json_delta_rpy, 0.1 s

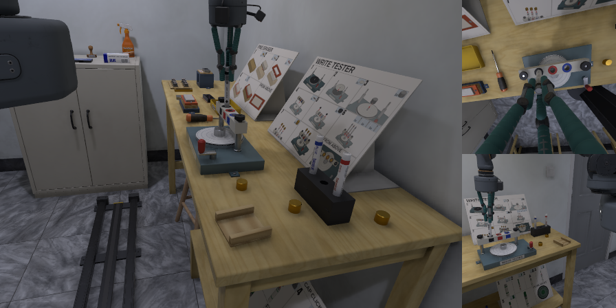R 657 65 208, 8 0 -100, -12 -99 -1, 15. Base. Camera -30 -422 348, 76 50 -42, 58 -82 6

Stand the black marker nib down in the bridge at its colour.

{"arm": {"position": {"x": 0.6, "y": 0.3, "z": -0.9}, "grip": 0.08}}
